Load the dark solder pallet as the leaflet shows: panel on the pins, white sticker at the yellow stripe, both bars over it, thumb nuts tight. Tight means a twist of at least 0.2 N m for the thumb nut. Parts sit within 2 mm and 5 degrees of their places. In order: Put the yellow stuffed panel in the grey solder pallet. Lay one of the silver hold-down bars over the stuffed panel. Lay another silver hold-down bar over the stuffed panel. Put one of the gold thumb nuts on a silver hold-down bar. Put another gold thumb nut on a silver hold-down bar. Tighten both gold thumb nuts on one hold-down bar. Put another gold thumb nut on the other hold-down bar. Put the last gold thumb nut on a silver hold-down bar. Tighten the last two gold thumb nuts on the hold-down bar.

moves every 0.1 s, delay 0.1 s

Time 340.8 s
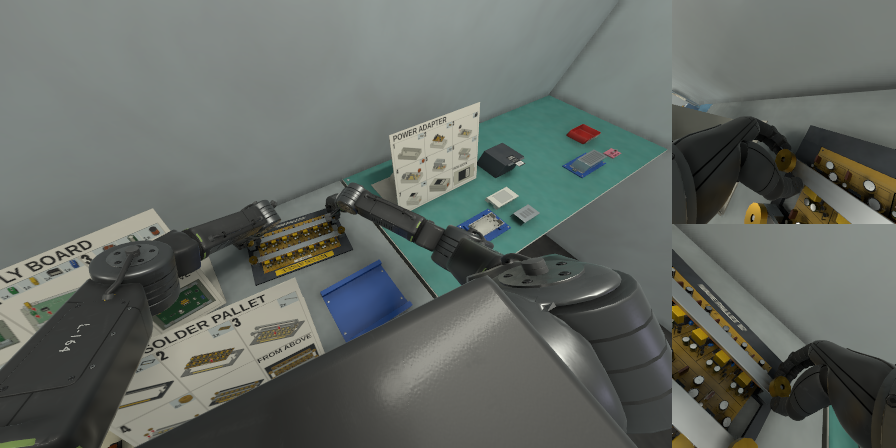C556 R497663371500600498462502593019t510523604i521555605m505554605r492533551l483533545e563608302 L427663342500600500600500495033t513484605i520438605m506438605r492466555l483468549e425581279

R499499502502550500500 Ll500499501
R500499502501532499500 L500499499500499500500
Rr500501499l500501499 L500499499
hold
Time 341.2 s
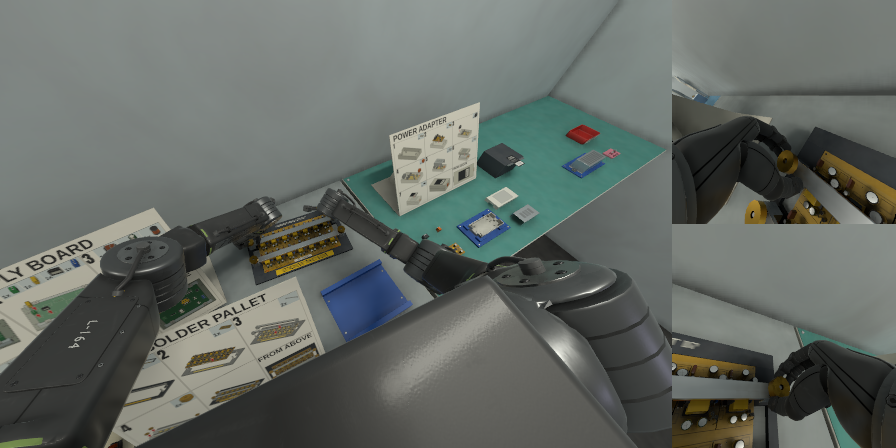C556 R497663372499600500521500598019t512522605i520555605m504553605r491533549l482534543e550613298 L427663342500600500600500501034t513484605i520438605m506438605r492466555l482467550e428581281

hold
hold
Rt503514496m501497499r500501499l500501500
Rt503512497m501498499
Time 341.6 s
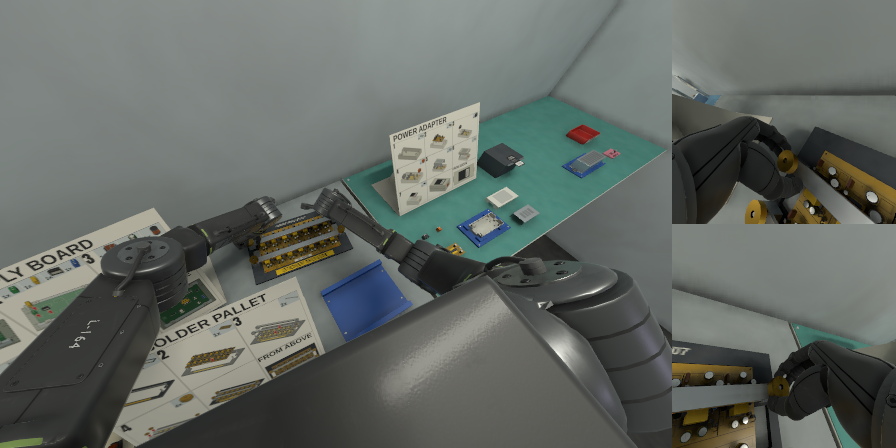C556 R497663372500600500527500596019t513522605i520555605m504553605r492534548l482534543e548613298 L427663342500600500600500501034t513484605i520438605m506438605r492466555l482467550e427581281

R500499500500501500500t501505499i499497499m500499499 L498499499e502497502
Rt500499500i500501500m499500500r500499501l500499500 L496499499t500498500i500501500m500501500e501496502
Rt500499500m499501500 Lt500492500i500507500m500507500e501496502
R499499499500499500500t500499500i500502500m500502500 L497499499500501500500t500494500i500506500m500506500
R500499499500482500500t501499500i500503500m500503500 Lt500494499i500502500m500502500l500500499
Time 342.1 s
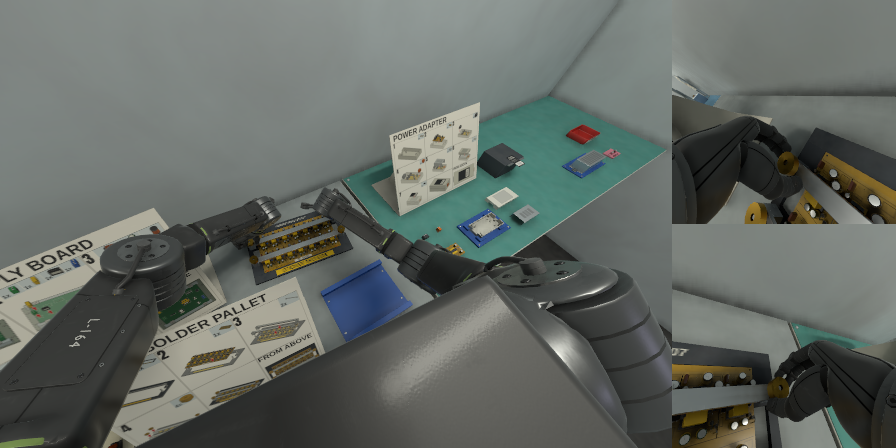C556 R497663372500600500528500596021t512520605i520555605m504553605r492534548l482535543e548613298 L427663342500600500600500501032t513483605i520439605m506438605r492466555l482467550e427580281

R500499498500460500500t501496500i500505500m500506500 Lt501491498i500503499m499503499r500500498l500500498
R501499498500441500500t501495500i500506500m500507501r500500502l501499502e550485511 Lt501487496i499504498m499504498
R501499497500430500500r500501504l501499504 L500499499500502500500t501488497i499504499r500500497l501500498
R501499497500426501500t500499500r500500504 L499499499501518500500t501488497i500504499m500504499l501500498
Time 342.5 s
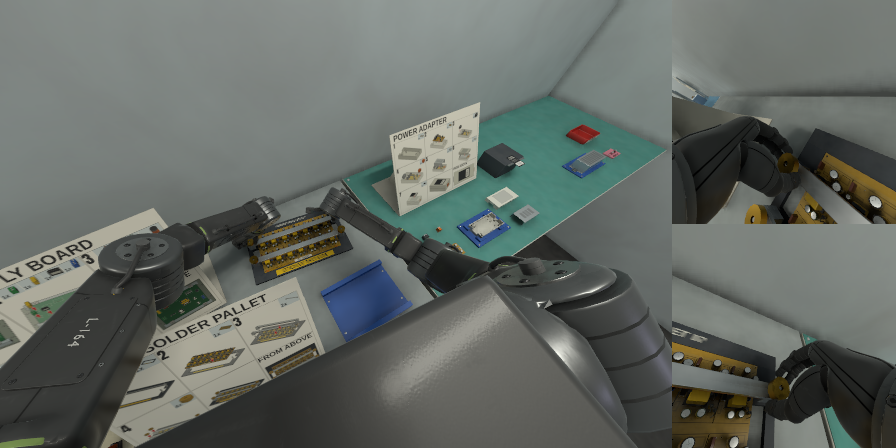C556 R497663372501600499498501600031t513516605i520560605m504559605r492534549l482534543e555612299 L426663342500600500600500500021t513478604i520444605m505444604r492466554l482467549e427580281

R502499497500425501500m501502500 L499499499501539500500r500500498
R503498499500426502500m501501500r500500502l500500501 L499499498501557500500r500500498l500500498
R503497502500428502500t500501500r500500502l500500501 L499499497500567500500r499500498l500500498
R501496504501438503500l500500501 L499499496500571500500t499488497r499500498
